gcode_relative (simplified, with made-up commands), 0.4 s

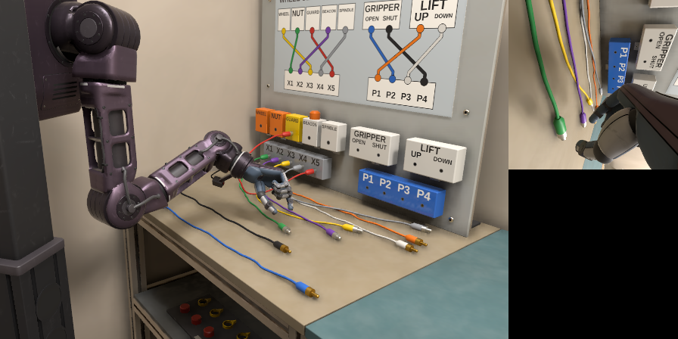R 257 -451 53, -51 -54 -66, 69 -72 6, 17, tips 13 19 104, 12 60 106, 6 37 62, -8 34 55, -18 33 50. Base. Camera -652 -627 408, 93 25 -28, 26 -97 1

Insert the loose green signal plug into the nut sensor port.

G91 G1 X-0.6 Y-0.7 Z-3.8 A0.1 B0.4 C-0.7 S16.5
